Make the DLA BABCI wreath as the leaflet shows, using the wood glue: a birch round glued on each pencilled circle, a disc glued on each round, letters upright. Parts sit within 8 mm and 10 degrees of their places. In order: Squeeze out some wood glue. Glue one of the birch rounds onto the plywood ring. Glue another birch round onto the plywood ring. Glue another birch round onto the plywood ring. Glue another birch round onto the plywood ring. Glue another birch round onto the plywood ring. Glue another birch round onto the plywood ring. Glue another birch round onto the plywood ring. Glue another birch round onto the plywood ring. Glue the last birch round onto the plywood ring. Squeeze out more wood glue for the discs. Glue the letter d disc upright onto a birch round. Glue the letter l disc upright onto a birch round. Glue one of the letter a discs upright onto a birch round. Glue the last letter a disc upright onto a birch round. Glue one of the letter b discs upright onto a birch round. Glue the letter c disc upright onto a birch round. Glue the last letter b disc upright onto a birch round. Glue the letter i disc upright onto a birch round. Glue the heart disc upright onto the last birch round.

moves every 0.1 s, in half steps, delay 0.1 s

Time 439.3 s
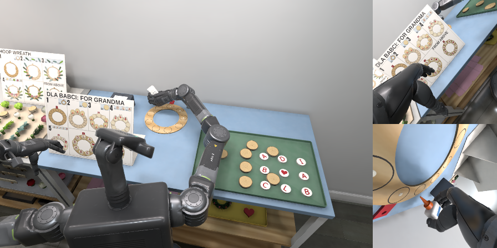C546 R451703505447525581427535441038t515519624i521572626m504572626r488572622l472568609e531688414 L366684379503600503450504413096t515512623i521394624m504394625r487393622l472396602e315681305

R478518495
R495516496
hold
R497490492
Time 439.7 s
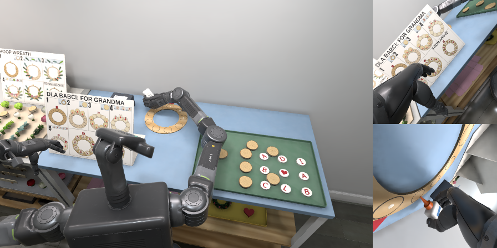C546 R446707504447525581427535441038t515519624i521572626m504572626r488572622l472568609e528691414 L366684379503600503450504413096t515512623i521394624m504394625r487393622l472396602e315681305

R490478485
R477472467e512480497
R467478455e518480495
R459488446e518486495
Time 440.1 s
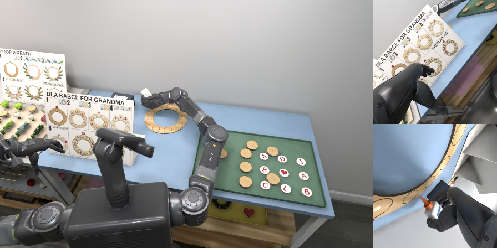C546 R442703499447525581427535441038t515519624i521572626m504572626r488572622l472568609e531688414 L366684379503600503450504413096t515512623i521394624m504394625r487393622l472396602e315681305

R461506449e512496497
R472514463
R487518480
R497518492
